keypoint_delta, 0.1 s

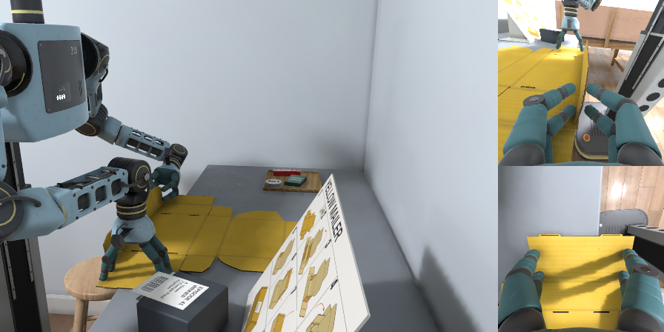R -239 486 832, 0 100 0, -99 0 11, 112, tips 19 -66 131, 19 66 131, -19 66 131, -19 -66 131. L -270 457 1249, -8 26 -96, -99 -8 6, 13, tips 19 14 130, 19 -15 131, -19 -16 131, -19 13 130. Base. Camera 501, 0 28 96, 100 0 0

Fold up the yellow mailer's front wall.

R498506500501500500501500498t499502501i500499501m500498501r500504502 L508489530472499502528507500t500517500i500489500m500488500r500513501 B500500500
